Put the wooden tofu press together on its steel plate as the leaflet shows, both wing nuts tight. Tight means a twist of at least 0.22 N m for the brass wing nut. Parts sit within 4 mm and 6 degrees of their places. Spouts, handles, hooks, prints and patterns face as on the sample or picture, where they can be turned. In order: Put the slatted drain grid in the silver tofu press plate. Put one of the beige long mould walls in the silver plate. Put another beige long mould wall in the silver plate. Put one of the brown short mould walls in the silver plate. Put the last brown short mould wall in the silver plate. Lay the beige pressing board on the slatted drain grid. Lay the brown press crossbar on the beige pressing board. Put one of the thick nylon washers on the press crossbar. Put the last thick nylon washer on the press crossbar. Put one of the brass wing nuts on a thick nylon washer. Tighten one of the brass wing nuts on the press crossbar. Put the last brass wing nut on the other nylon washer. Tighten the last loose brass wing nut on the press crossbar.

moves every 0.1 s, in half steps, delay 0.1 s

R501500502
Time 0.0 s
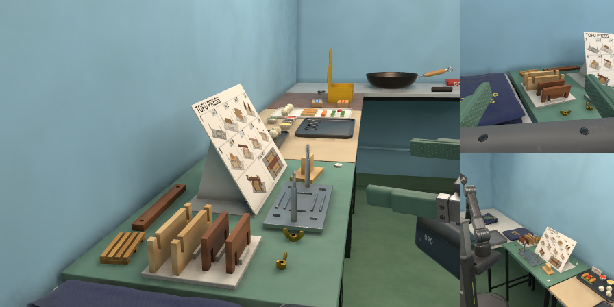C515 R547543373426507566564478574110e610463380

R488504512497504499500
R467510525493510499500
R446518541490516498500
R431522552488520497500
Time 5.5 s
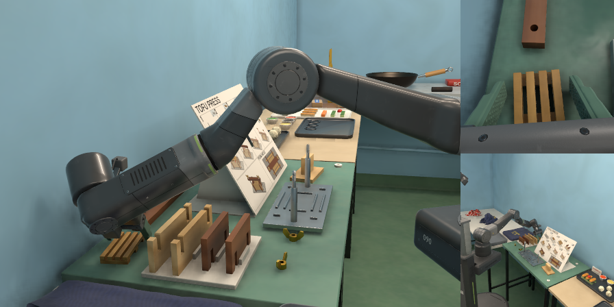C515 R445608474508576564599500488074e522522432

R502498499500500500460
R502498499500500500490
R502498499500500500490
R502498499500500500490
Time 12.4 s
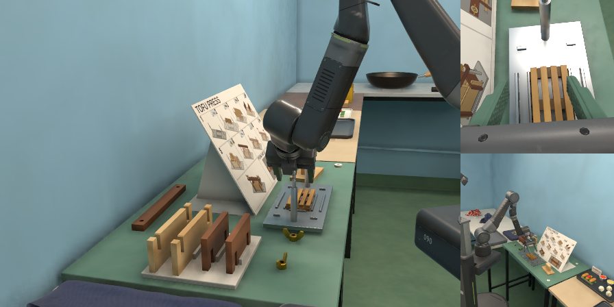C515 R537593522518575563596501472068e560466467

R427452438506502499500
R430464426505502498500
R432472421507500497500
R433480418507500497500
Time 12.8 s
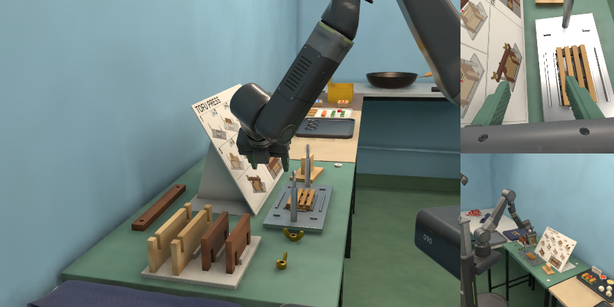C515 R521583509519573566596501471054e559465454

R432486419505500498500
R430492419505500498500
R429496422506500499500
R429500422506500499500
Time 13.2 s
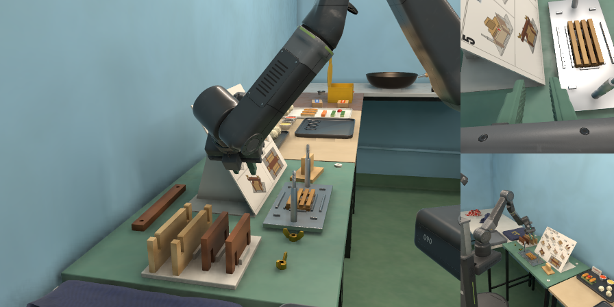C515 R506579492521569569596500471028e552470441

R428504425505498498500
R426508426505498498500
R425510428506500499500
R426512430506500499500
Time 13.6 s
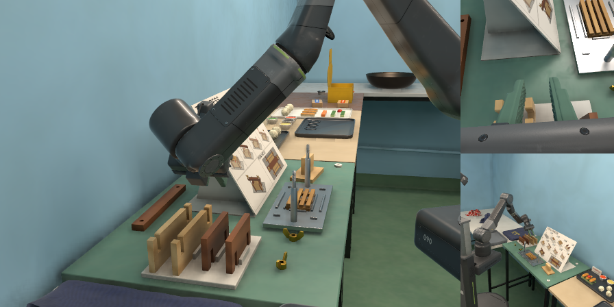C515 R489580475522565573596500472028e544480431

R433516438506500499500
R442518447506500499500
R455524467505498498500
R469528485504498498500
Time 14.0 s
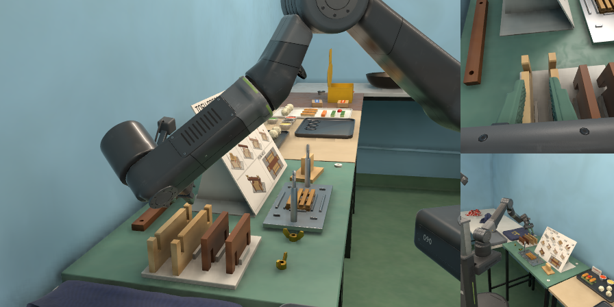C515 R474584461522561576596501471028e535494422

R486520498
hold
hold
hold
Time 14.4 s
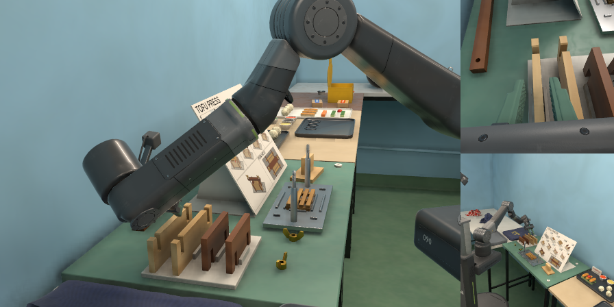C515 R470588459522560577596500472028e532501420

hold
R502498499
R502502504
R504510514
R507518521
R508524523
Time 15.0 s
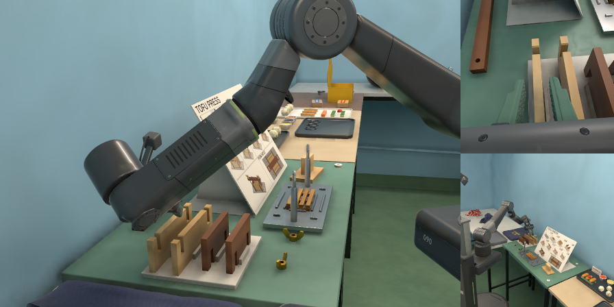C515 R470589460522560577596500472028e532501421

R509526520
R508522518
R506514513
R504510509
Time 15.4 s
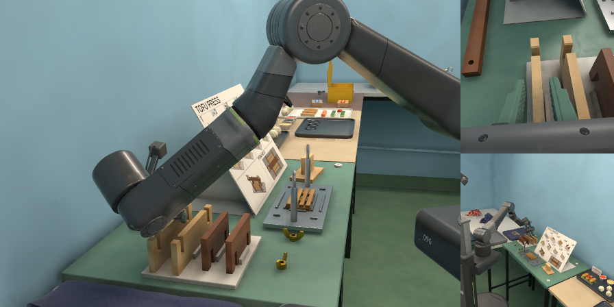C515 R471595464522560577596500472028e530503423

hold
R503500503
R503498501500502500472
hold
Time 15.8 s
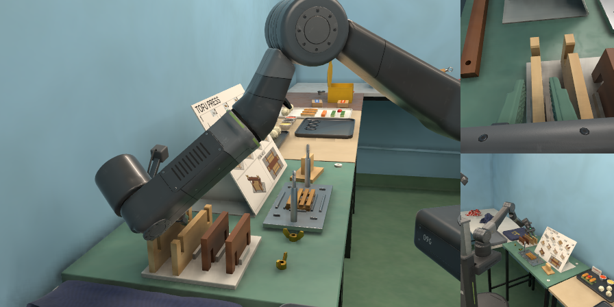C515 R472596466522560577596500472028e530504423

hold
hold
hold
hold
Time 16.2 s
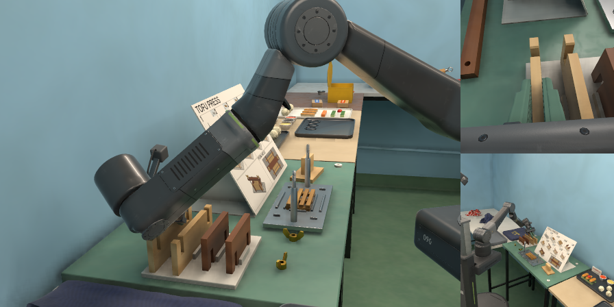C515 R472596466523560577596500471011e530504424

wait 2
R502482499
R503464501
R509446505
R520438511501500502500
R536430523
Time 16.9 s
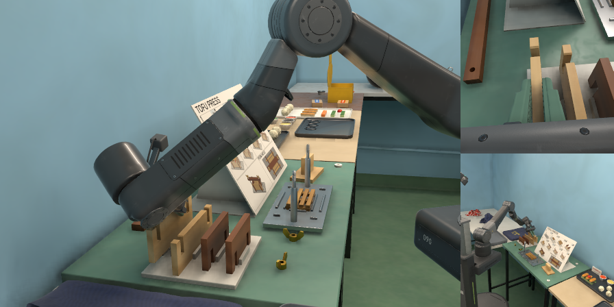C515 R472590466523560577596500471011e532499424

R557430536
R575442546502502499500
R584458553501504497500
R587474560
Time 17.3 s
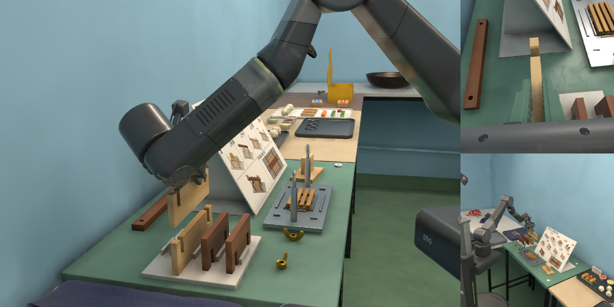C515 R484576473523560577596501471011e541483429

R587486564
R583498570
R579508575
R573514577
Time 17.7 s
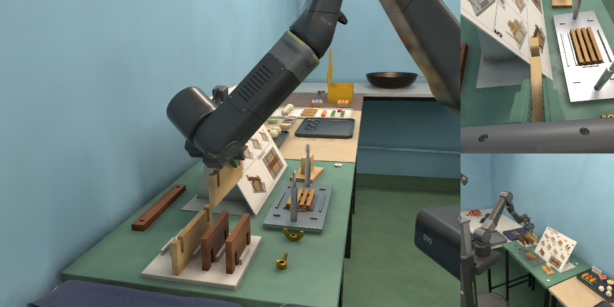C515 R502573487524560577595500470011e550472437

R570518579
R567522582
R565526583
R561530578500498500500
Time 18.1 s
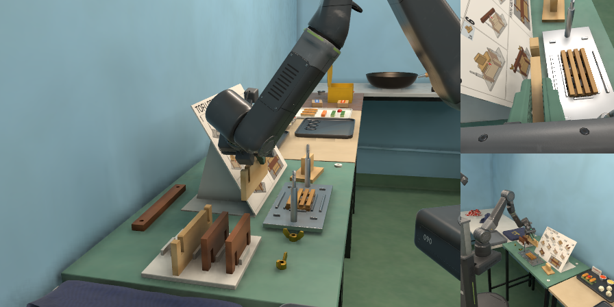C515 R517577505524560577595500470011e554468448

R557532571
R551532561501498502500
R544534551501496502500
R534536533
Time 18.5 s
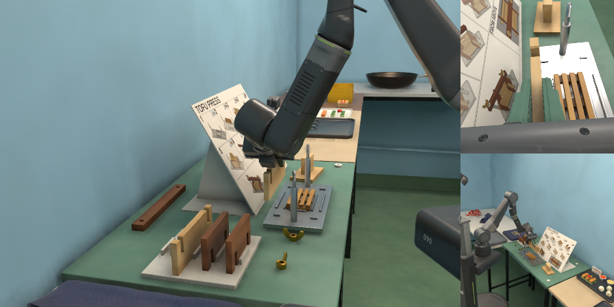C515 R529584521523560577596500471011e555469460

R523534518
R511520506
hold
hold
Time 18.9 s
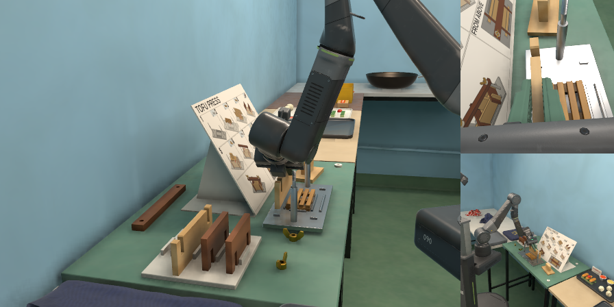C515 R534591526522560577596500472011e553473467

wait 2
R502498499
R502500499
R502504499
R501508497
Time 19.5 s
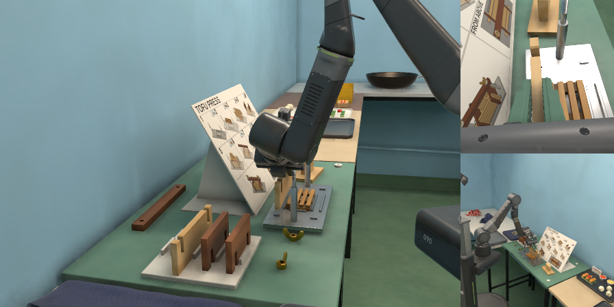C515 R534592526522560577596500472011e553473467

R503510497
R504510498
R502510499
R502508499
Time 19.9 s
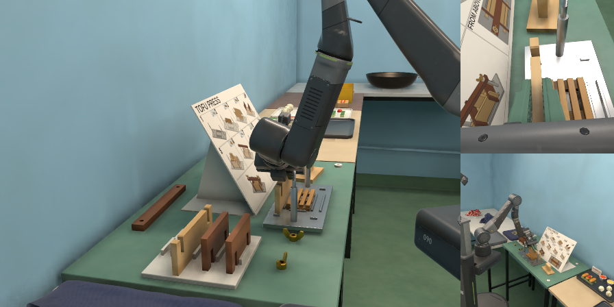C515 R534594526522559577596500472011e551475467

R501504497
hold
hold
R502500499500500500513
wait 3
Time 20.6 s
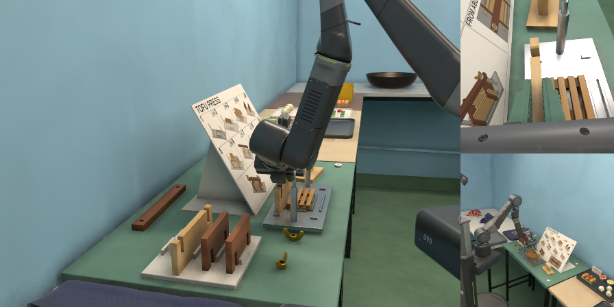C515 R534595526522560577596500472011e551476468

hold
hold
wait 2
R498478486
R493458468
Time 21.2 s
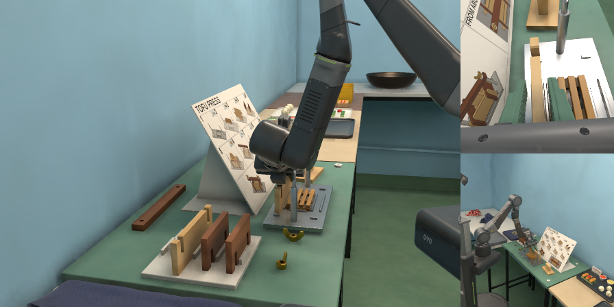C515 R534595526522560577596500472024e550476468

R479450452
R462452444497498499500
R448458436
R443466429498500501504
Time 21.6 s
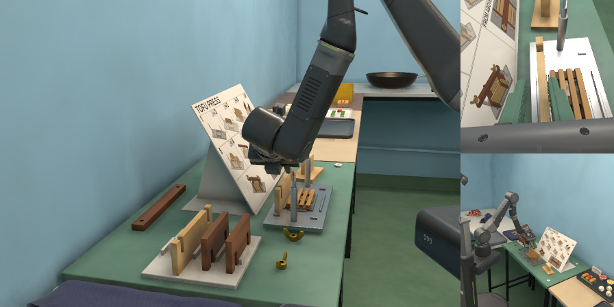C515 R529586517522560577596500473024e554470458

R440476424498502501500
R440484419
R440492419498500501500
R440496419
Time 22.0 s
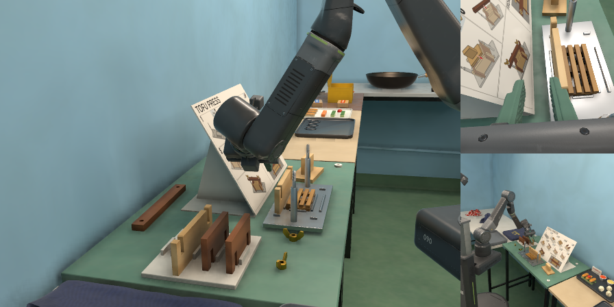C515 R516580501522561576596500472028e553469446

R440498419
R440500419498500501500
R442504418
R442506418498500501500
